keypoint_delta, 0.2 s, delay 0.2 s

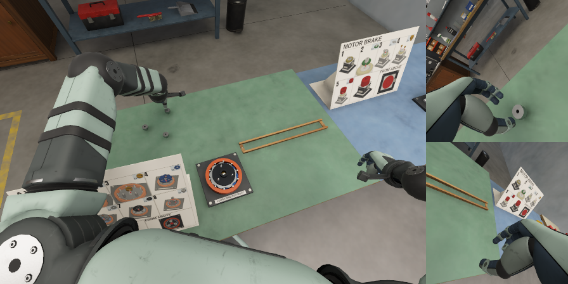R 449 543 212, 0 100 1, 38 -1 93, 20, tips 12 16 104, 13 62 105, 5 36 62, -8 34 55. L -220 652 568, 0 100 0, 42 0 -91, 35, tips 13 -15 105, 20 -63 105, 5 -63 105, -8 -34 55. Base. Head 12 60. Camera 715, 0 87 50, 100 0 0

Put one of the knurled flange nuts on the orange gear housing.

R500500500498500496502500504t500500500i500499500m500500500r500500500 L504512500501500495497499504t500501500i499500500m500499500r500500500 B500500500 E500500
